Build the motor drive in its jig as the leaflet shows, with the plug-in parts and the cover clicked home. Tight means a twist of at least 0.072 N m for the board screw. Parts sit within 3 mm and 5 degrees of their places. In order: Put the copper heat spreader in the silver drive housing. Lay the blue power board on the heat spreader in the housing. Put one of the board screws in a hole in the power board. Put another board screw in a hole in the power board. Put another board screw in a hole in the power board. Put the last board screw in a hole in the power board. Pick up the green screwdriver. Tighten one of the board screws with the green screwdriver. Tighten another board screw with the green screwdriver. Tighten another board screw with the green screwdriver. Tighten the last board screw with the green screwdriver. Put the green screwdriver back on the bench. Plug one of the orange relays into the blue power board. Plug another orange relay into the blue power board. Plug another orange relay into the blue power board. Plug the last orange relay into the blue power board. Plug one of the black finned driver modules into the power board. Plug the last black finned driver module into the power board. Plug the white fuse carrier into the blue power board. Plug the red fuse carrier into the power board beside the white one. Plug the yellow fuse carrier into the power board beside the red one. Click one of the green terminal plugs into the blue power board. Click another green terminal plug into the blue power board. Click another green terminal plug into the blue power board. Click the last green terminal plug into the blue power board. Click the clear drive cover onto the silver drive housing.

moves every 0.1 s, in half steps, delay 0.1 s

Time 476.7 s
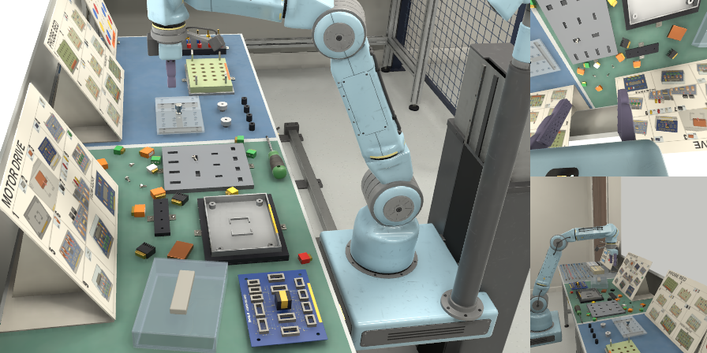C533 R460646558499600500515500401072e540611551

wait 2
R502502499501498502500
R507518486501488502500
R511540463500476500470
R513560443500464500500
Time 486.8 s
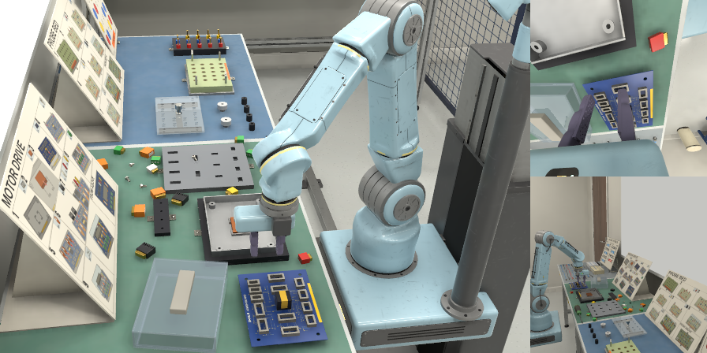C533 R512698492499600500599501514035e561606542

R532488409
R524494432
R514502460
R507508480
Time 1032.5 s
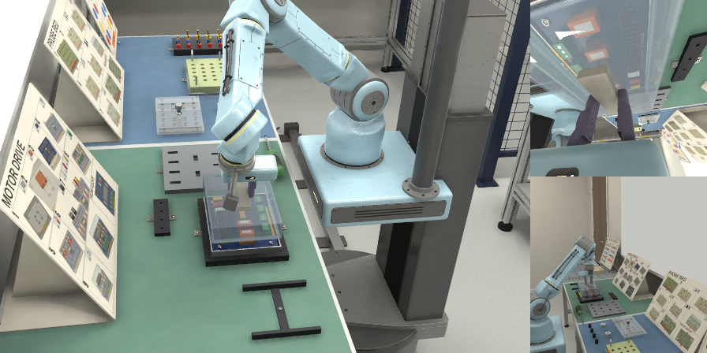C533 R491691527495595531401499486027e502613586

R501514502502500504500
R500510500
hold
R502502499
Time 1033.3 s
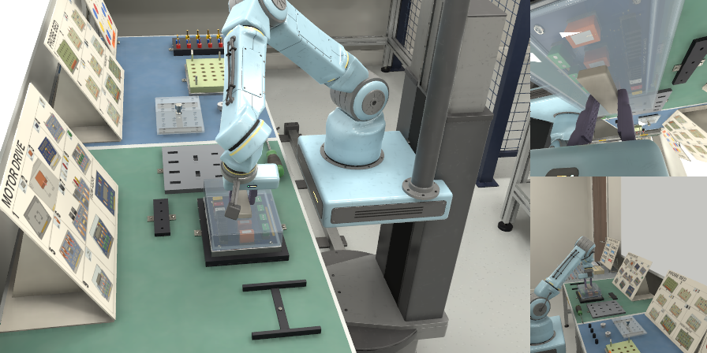C533 R492695526492594532401497486027e502614584

R500504500498498496500
R500504500498500496500
R498504501498500496500
R498504501
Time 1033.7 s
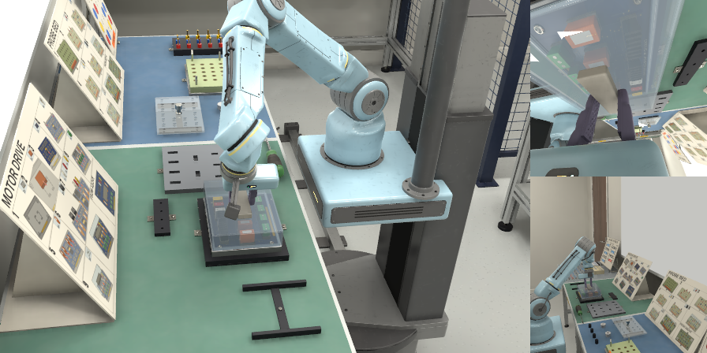C533 R492695526494595531401498485027e501614585

R499504503
hold
R498504501
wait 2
R498506501
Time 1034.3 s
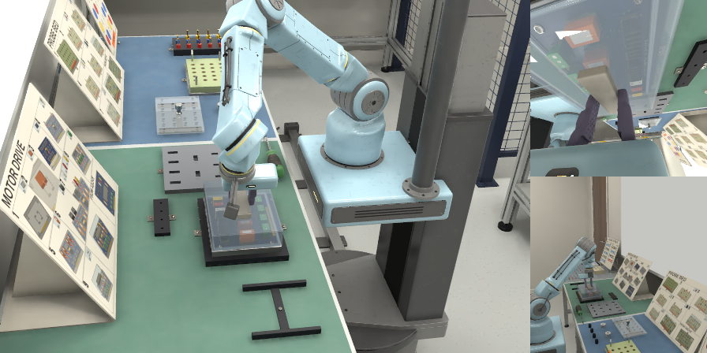C533 R492696526495595531401499485027e501615585

R498508501
R498514501
R498520501
R498522501
R498522501
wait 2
R499514503e491508504
R499506503
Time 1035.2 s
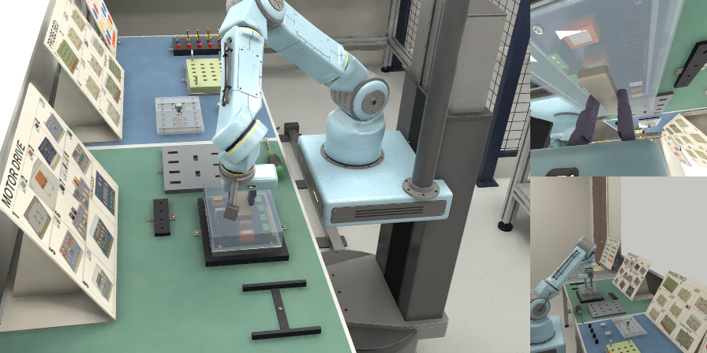C533 R492696526495595531401499485027e501615585

R498502501
R498498501
hold
R498496501
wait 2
R500498500500500500510
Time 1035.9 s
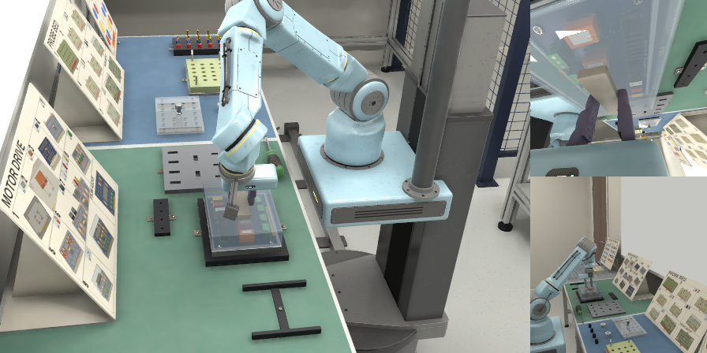C533 R491696527495595531401499485027e500615585

R500498500500500500507
hold
hold
hold
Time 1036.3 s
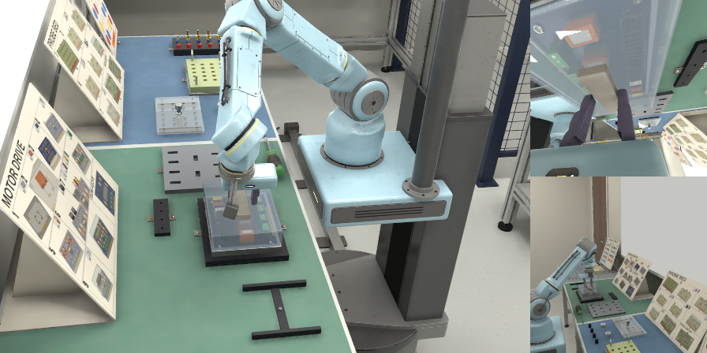C533 R491696527495595531401499485034e500615585

hold
R500490500
R498474501
R497450499
R496432500
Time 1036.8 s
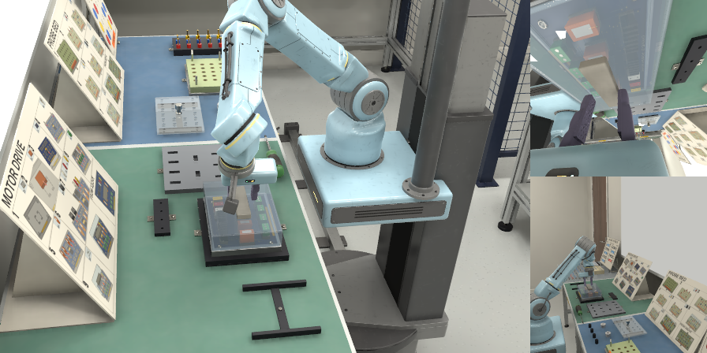C533 R491693527495595531401499485034e501614586

R497426499e523472514
R500438500e518478512
R500466500
R500488500
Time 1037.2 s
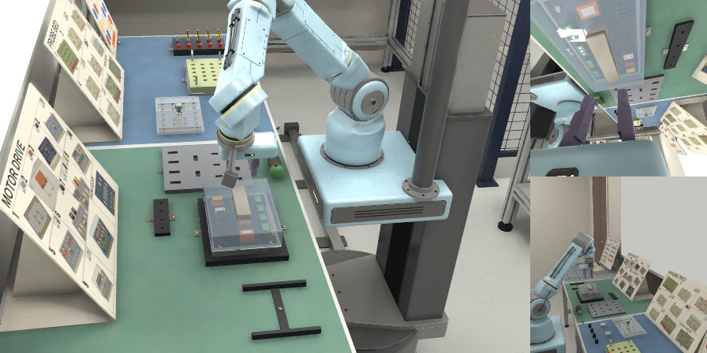C533 R491677527495595530401499485034e506608588

hold
hold
hold
hold
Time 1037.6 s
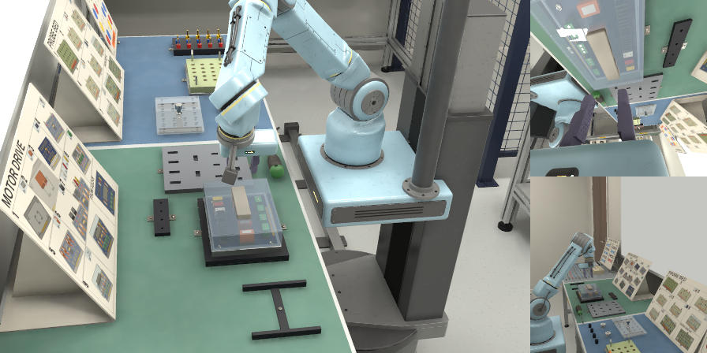C533 R491677527495595531401499485034e507607588

hold
hold
hold
hold
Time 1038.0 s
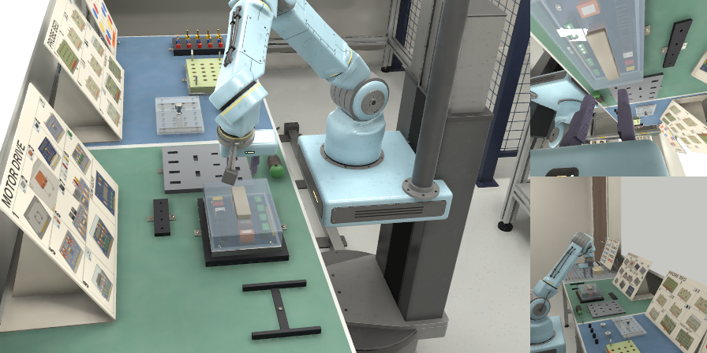C533 R491677527495595531401499485034e507607588

hold
hold
hold
hold
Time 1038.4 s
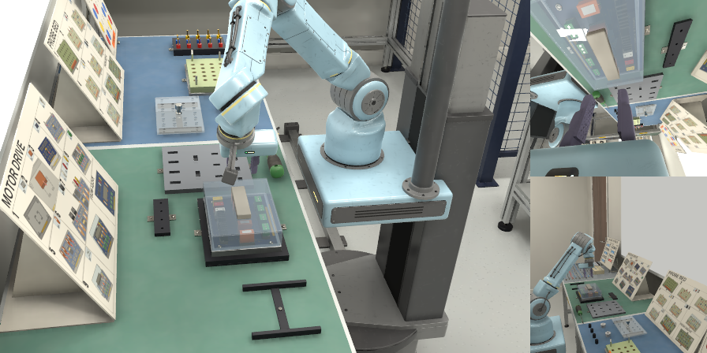C533 R491677527495595531401499485034e507607588

done
